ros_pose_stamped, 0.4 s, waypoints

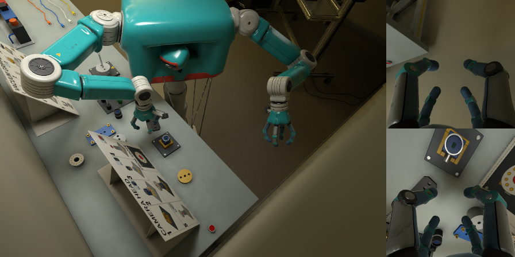R 284 -175 99, 1 0 -100, 19 -98 0, 59, tips 0 -36 123, 36 0 123, 0 36 123, -37 0 123. L 488 318 164, 63 3 -78, -55 72 -42, 57, tips 0 36 123, 34 0 122, 0 -34 122, -34 0 123. Base. Camera 858 -170 920, -53 19 -83, 22 97 8
right_pose: {position: {x: 0.2836, y: -0.1747, z: 0.0995}, orientation: {x: 0.995, y: 0.098, z: 0.005, w: 0.001}}
right_gripper: {position: 0.0595}
right_thumb: {thumb_x: 0.0000, thumb_y: -0.0364, thumb_z: 0.1228}
right_index: {index_x: 0.0365, index_y: 0.0000, index_z: 0.1233}
right_middle: {middle_x: 0.0000, middle_y: 0.0365, middle_z: 0.1231}
right_ring: {ring_x: -0.0365, ring_y: 0.0000, ring_z: 0.1230}
left_pose: {position: {x: 0.4882, y: 0.3176, z: 0.1643}, orientation: {x: -0.356, y: 0.873, z: -0.112, w: 0.316}}
left_gripper: {position: 0.0566}
left_thumb: {thumb_x: 0.0000, thumb_y: 0.0363, thumb_z: 0.1232}
left_index: {index_x: 0.0336, index_y: 0.0000, index_z: 0.1225}
left_middle: {middle_x: 0.0000, middle_y: -0.0336, middle_z: 0.1225}
left_ring: {ring_x: -0.0337, ring_y: 0.0000, ring_z: 0.1225}
base: {forward: 0.0000, left: 0.0000, turn_left: 0.000}

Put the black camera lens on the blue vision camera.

right_pose: {position: {x: 0.2791, y: -0.1815, z: 0.0848}, orientation: {x: 0.983, y: 0.184, z: 0.005, w: 0.002}}
right_gripper: {position: 0.0591}
right_thumb: {thumb_x: 0.0000, thumb_y: -0.0365, thumb_z: 0.1228}
right_index: {index_x: 0.0364, index_y: 0.0000, index_z: 0.1233}
right_middle: {middle_x: 0.0000, middle_y: 0.0362, middle_z: 0.1233}
right_ring: {ring_x: -0.0369, ring_y: 0.0000, ring_z: 0.1230}
left_pose: {position: {x: 0.4892, y: 0.3212, z: 0.1610}, orientation: {x: -0.352, y: 0.870, z: -0.102, w: 0.331}}
left_gripper: {position: 0.0602}
left_thumb: {thumb_x: 0.0000, thumb_y: 0.0370, thumb_z: 0.1235}
left_index: {index_x: 0.0367, index_y: 0.0000, index_z: 0.1227}
left_middle: {middle_x: 0.0000, middle_y: -0.0367, middle_z: 0.1227}
left_ring: {ring_x: -0.0367, ring_y: 0.0000, ring_z: 0.1227}
